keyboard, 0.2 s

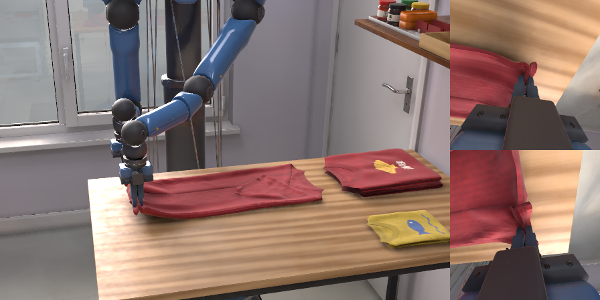R -313 876 1853, 1 100 -5, -96 0 -28, 8. L -258 877 1666, -1 100 0, -96 -1 -28, 8. Base. Camera 944, 0 39 92, 100 -1 0

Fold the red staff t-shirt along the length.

R> r18 x1 L> r18 x1
